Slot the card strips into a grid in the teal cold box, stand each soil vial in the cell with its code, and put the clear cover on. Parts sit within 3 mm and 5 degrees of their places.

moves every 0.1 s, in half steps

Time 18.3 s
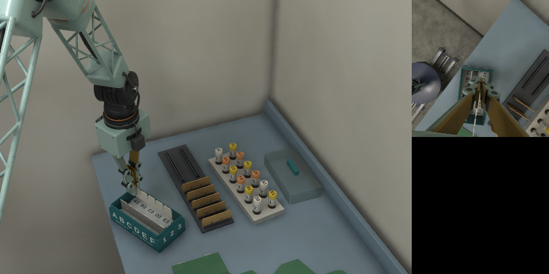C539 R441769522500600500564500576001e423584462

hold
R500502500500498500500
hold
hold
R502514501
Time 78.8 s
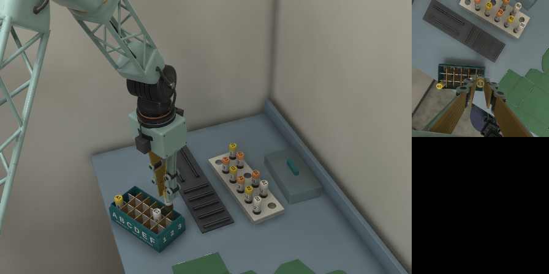C539 R465751500502600501573499432022e434569440

R422508477499490504500
R455514487496494505500
R481518496
R497514500
R500506500
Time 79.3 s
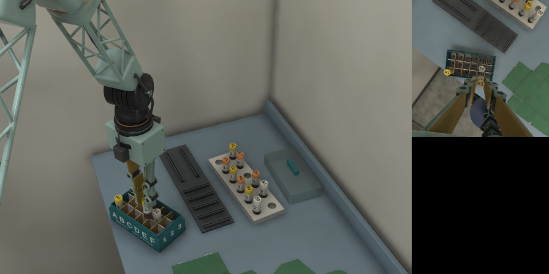C539 R454754496500600499577499436022e429569441

hold
hold
hold
hold
R502518501
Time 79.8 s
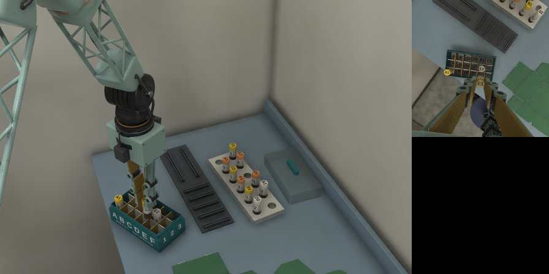C539 R454755496500600500577500436022e429569441

R502538501
R502552501
R498552499
R500550500
R500548500
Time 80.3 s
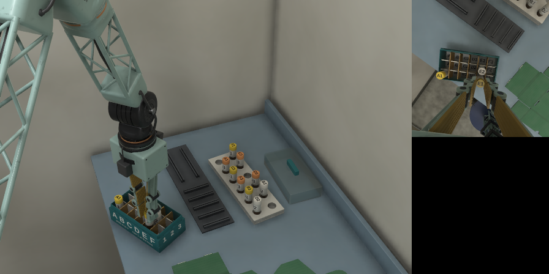C539 R454768497500600499577500436022e433576449

R500536500
R500522500
R500508500
hold
R500500500
hold
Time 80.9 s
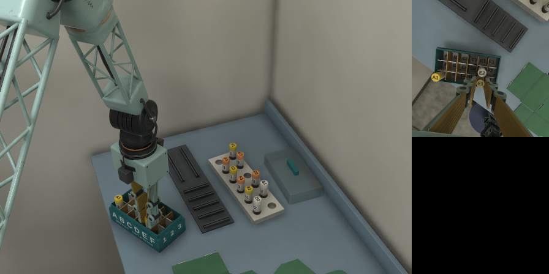C539 R454772497500600500577500436022e435579453

R500500500500500500510
hold
hold
hold
R500496500
